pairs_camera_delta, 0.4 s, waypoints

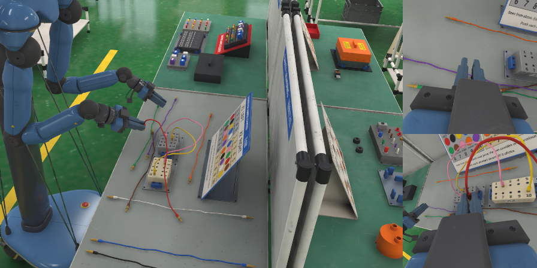R -239 -33 1786, 80 26 55, 11 83 -55, 8. L -183 -147 2138, 78 56 28, -11 56 -82, 12. Base. Camera 1189, 6 -83 -56

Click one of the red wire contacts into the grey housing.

R: position x=+19 y=-36 z=+92 rotation rx=-4.8 ry=+2.4 rz=+0.0 grip=-8 | L: position x=+0 y=+0 z=+0 | base forward=+0 left=+0 turn_left=+0.0
